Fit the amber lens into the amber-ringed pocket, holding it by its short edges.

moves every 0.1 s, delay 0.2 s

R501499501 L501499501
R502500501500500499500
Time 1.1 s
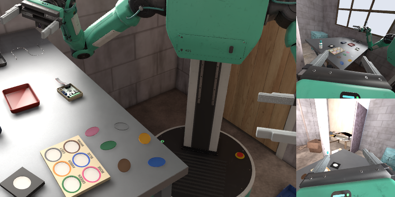C535 R416579447473508404406476524110e428644562 L560599380405507530530496595110e645653429

R505501500500499496497
R512506498500498489500
R520512496500498480496
R528517494502497473500
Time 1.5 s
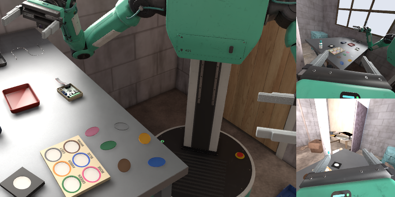C535 R418581446475510404404483523107e428645561 L560599380405507530530496595110e645653429

R533521492506497470496
R537523490511498470500
R537525484516498472496
R497505497501500499500 L497501497
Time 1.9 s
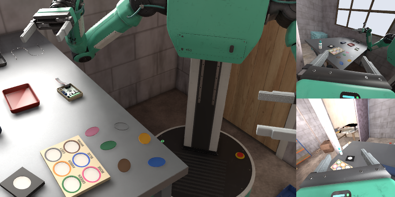C535 R430587445483521404403515520099e428646557 L560598381405507530530496595110e645652429

L496500499
R497502498500500499500
hold
R497501499
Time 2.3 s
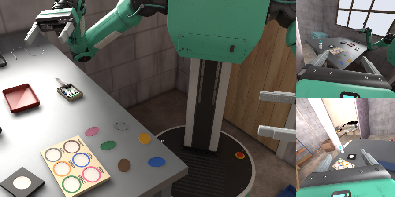C535 R430588444483522404403516520095e428646557 L560598380405507530530496595110e645652429

R496502498e499497503
Re497493507
R496501500e496490510 L496500499
R498499504500500500500e496489510 L496497503
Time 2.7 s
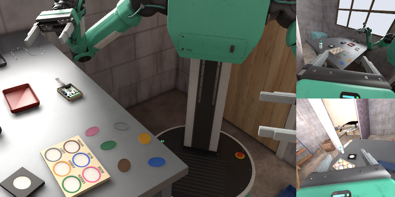C535 R430589442484522404403516520095e428645557 L561599379405507530530496595110e646653429

R500498506 L498497505
hold
R502499501
L502500500
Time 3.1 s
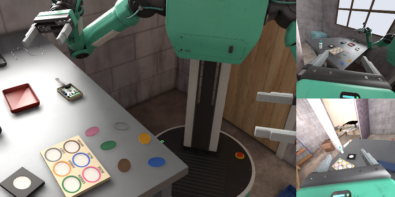C535 R428589444483522404404516521095e427643561 L559599380405507531530496595110e645653428

R501498501 L501499501
R500494500e498494499 L501494501e499495499
R501486500e499486499 L502486500e499487499
R501479501e499479499 L502479500e500479499
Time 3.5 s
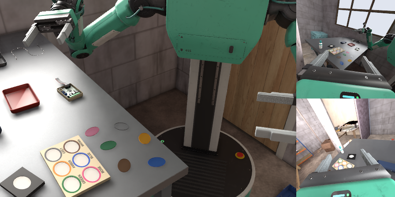C535 R428589444484522404403516520095e427643561 L559599380405507530530496595110e645653429

R501473502e497475498 L501474501e500476498
R501473501e496474497 L501473501e499476497
R501475500e497476498 L501475501e499477498
R501478501e499478500 L501478501e499478499
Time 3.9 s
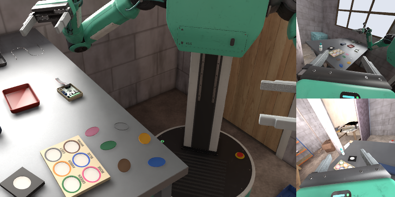C535 R428578444484522404403516520095e425632560 L559588380405507530530496595110e645643428

R501479501e500479501 L501480501e499479500
R501479501e501479500 L501479501e499479500
R501482501e503481501 L501482501e500480501
R501489501e504487502 L501488501e500485502
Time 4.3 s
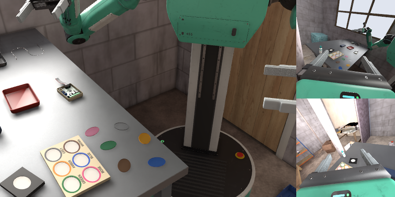C535 R428569444484522404403516520095e425623560 L559579380405507530530496595110e645634428

L501496501
hold
hold
hold
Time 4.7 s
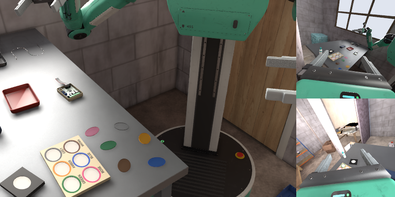C535 R428567444484522404403516520095e427621561 L559576380405507530530496595110e645630429

hold
R502500499500500498500
R503504495501500494497
R505513487503500485500
R508522479506499477500
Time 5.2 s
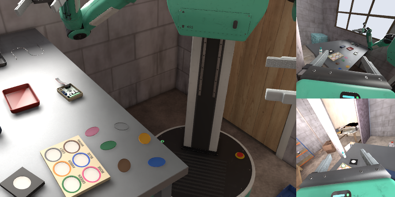C535 R429567443484523404404518520095e426620560 L559576380405507530530496595110e645630429

R513529472509500473500
R516534469512502471496
R520537468515503471500
R523539469518504473500
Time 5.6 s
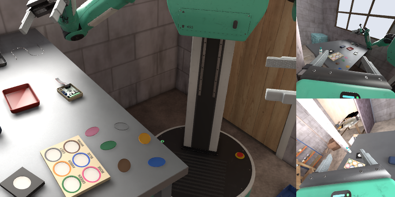C535 R432576435492534406413543523092e423619554 L559576380405507530530496595110e645630429

R528541471521505476500e487490456
R533543473523506478495e494499448
R539545477525507479500e503508442
R543545482526508482497e512514441
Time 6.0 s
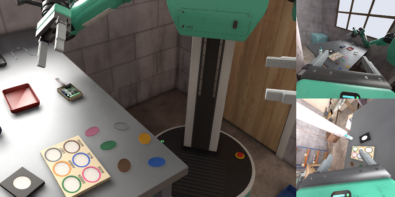C535 R443595420506560420440566545084e416615534 L559576380405507530530496595110e645630429

R548544489527509486500e519517442
R552542496527510489497e524518445
R555539504526511493500e523513451
R556536509525510496497e513498456
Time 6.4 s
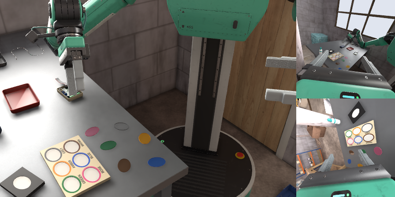C535 R461614413515583447463555575078e423621511 L559576380405507530530496595110e645630429

R553533514524510500500e502483460
R549531518522509504500e499476460
R542528520520508506500e502477462
R535526519517507507500e505480465
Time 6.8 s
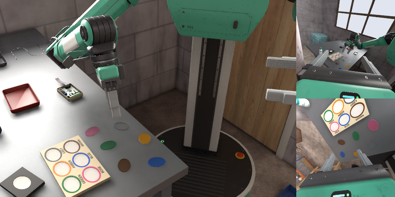C535 R484630416511597477478525594074e426617493 L560576380405507530530496595110e646630429

R526523515512506505500e505485474
R516520511508504504497e503490484
R509515508e500494493
R504510504502500500500e497495498
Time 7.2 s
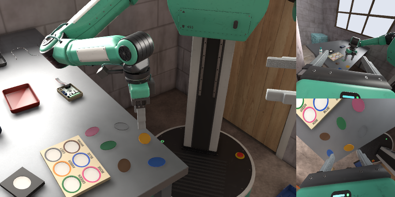C535 R496640422501600496485504599074e427611483 L560576380405507530530496595110e645630429

R501506502e496494499
R500502501e496493499
R500500501e496495500
hold
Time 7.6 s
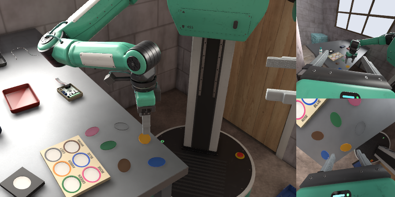C535 R498645424500600500487500599071e426607481 L560576380405507530530496595110e646630429

hold
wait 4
R500499502
hold
R500499501
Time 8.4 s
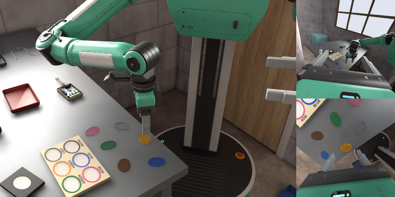C535 R498645425500600500487500599071e426607481 L560576380405507530530496595110e646630429

hold
R500499501499500500497
R500501501
R500504501500500500490
R500510501500499500500
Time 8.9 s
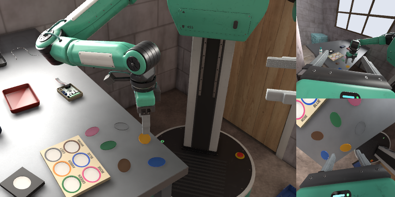C535 R498645425500600500487500599068e426607482 L560576380405507530530496595110e646630429

R500516502500498500500
R499520502500498500500
R499520502500498500500
R500517501
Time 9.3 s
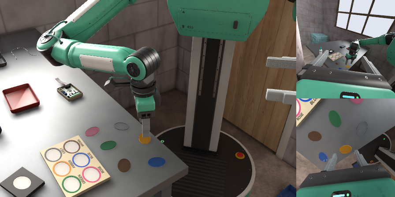C535 R498652425500600500485500599059e426609483 L560576380405507530530496595110e646630429

R500514501500499500500
R500511501
R500507501
R500504501
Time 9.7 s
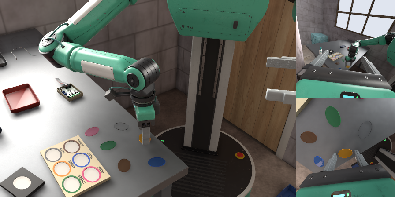C535 R498658425500600500483500599059e427611485 L560576380405507530530496595110e646630429

hold
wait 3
R500501501500500500497
hold
R500502501
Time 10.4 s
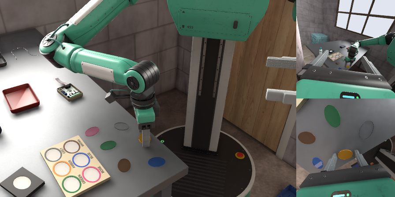C535 R498659425500600500483500598059e427612485 L560576380405507530530496595110e646630429

hold
hold
R500502502500500500497
hold
R500502501500500500497
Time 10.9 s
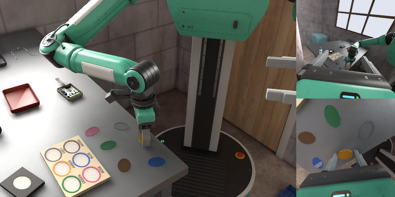C535 R498659425500600500483500598054e427612485 L560576380405507530530496595110e645630429

hold
R500502501500500499497
hold
hold
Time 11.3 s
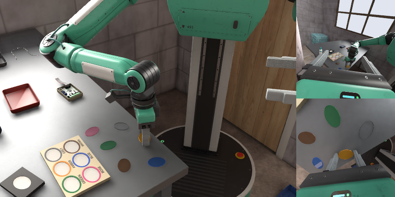C535 R498659425500600500483500598049e427612485 L560576380405507530530496595110e645630429

R500498501500500500497
R497493499
R486484493500497500500
R474478486500493500500
R464479480499491500500
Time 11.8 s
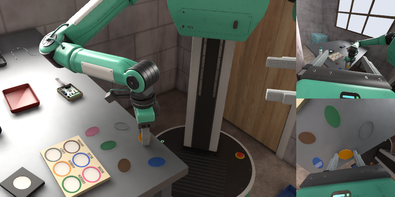C535 R497658425500600500482500598049e425610485 L560576380405507530530496595110e645630429

R458484476499490500500
R455489474500489500500
R454491473500489500500
R454494473499489500500
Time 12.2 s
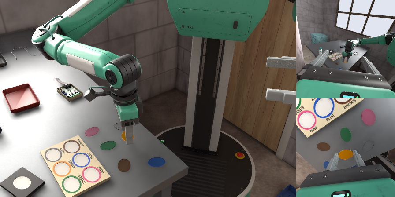C535 R481650415500600500469500595049e420602487 L560576380405507530530496595110e646630429

R454496474499490500500
R456499475499490500500
R458501475499490500500
R463503479499491500500
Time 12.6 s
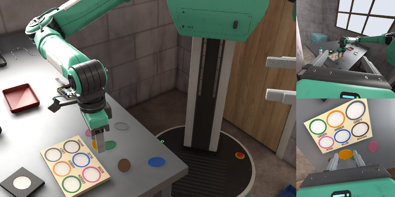C535 R461648404500600501455500589049e417597487 L559576380405507530530496595110e646630429

R469504482499493501500
R477507486499495501500
R483508490
R490507495500499500500
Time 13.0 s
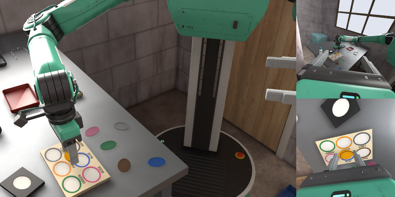C535 R446650395500600500444500583049e418595485 L559576380405507530530496595110e646630429

R496506498
R500504500
R500502501499500501500
hold
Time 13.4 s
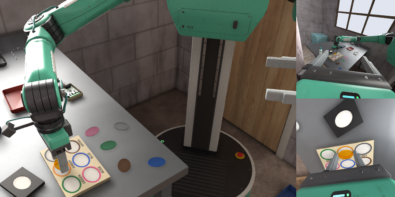C535 R442654393500600501443500582049e419596484 L559576380405507530530496595110e646630429

hold
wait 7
R501500500
hold
R500502500500500501500
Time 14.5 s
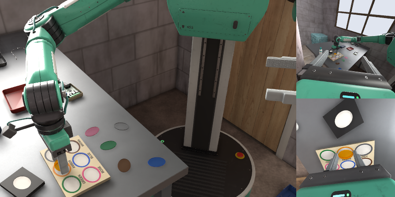C535 R442654393500600500443500582049e419596484 L559576380405507530530496595110e646630429

R500503500500500502500
R501503500
R501503501
R501502501
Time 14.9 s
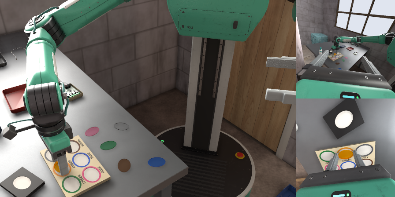C535 R442655392498600500443499582049e419596483 L559576380405507530530496595110e646630429

R501501501
R501500501
R500500501
hold
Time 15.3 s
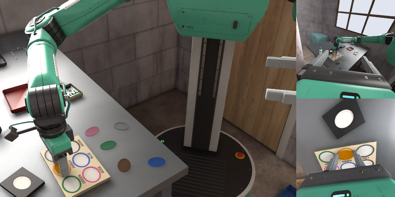C535 R442656393498600500443499582049e419597483 L559576380405507530530496595110e646630429

hold
R501499501
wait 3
R500498501
R500497501500500500511
hold
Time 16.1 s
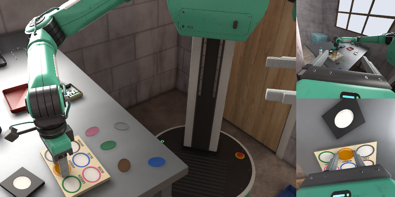C535 R442657393498600500443499582049e419597483 L559576380405507530530496595110e646630429

hold
hold
R501498501
R501495501
R501491501499500501507
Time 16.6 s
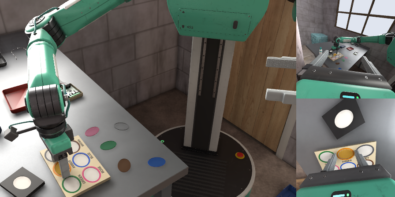C535 R442656393498600500443499582060e419596483 L559576380405507530530496595110e646630429

R501481503494500503500
R502471506488500505507
R503466510482500508500
R505466514478500510505
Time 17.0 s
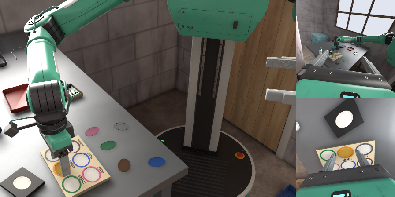C535 R442651393495600494443502582073e416594488 L559576380405507530530496595110e646630429

R508467518476500510500
R509468520476500510500
R509473520479500509500e488491531
R509478518481500508500
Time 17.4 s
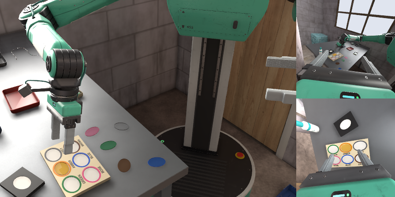C535 R445637399482591463441520578078e408590503 L559576380405507530530496595110e646630429

R507484515485500506500
R505489511490500504503
R503493507495500503500
R502496503497500502500
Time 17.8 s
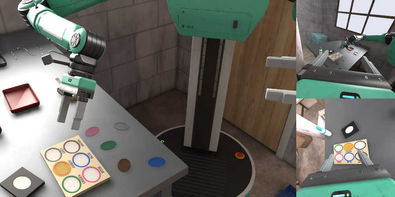C535 R448629406473577441438533571078e406588513 L559576380405507530530496595110e645630429

hold
hold
hold
hold
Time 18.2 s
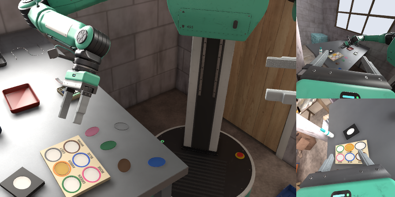C535 R449627407472574438437534570081e405588513 L559576380405507530530496595110e645630429

hold
hold
hold
hold
